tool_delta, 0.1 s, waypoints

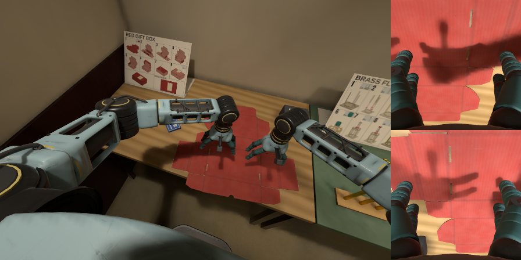R 278 601 300, 0 100 0, -98 0 19, 112, tips 19 -66 131, 19 66 131, -19 66 131, -19 -66 131. L 94 601 347, 0 100 0, -98 0 19, 112, tips 19 66 131, 19 -66 131, -19 -66 131, -19 66 131. Base. Head 20 54. Camera 1472, 0 81 58, 100 0 0

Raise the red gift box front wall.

R501500509500500501500t500500500i500500500m500500500r500500500 L501500509500499500500i500500500m500500500 B500500500 E498500
